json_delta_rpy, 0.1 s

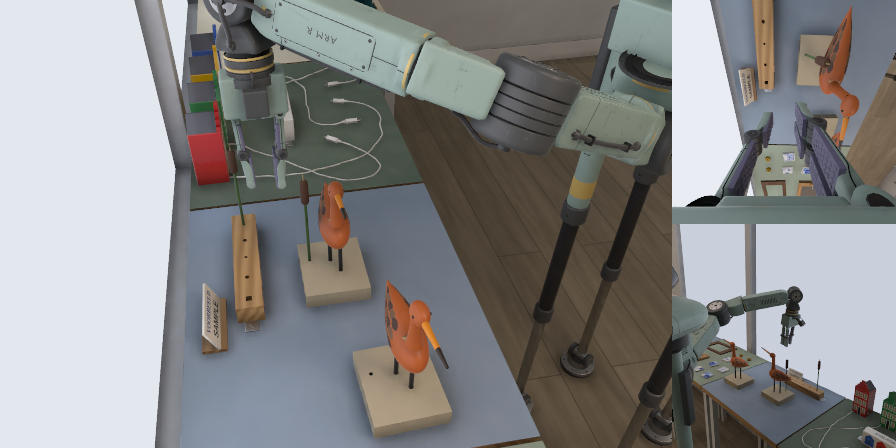R 745 -259 1027, 6 14 -99, -91 42 0, 28. Camera 1057 379 1522, -43 -63 -65, -81 58 -3

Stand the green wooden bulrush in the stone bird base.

{"arm": {"position": {"x": -4.2, "y": -24.0, "z": -2.5}, "rotation": {"roll": -1.2, "pitch": 0.5, "yaw": -0.1}}}
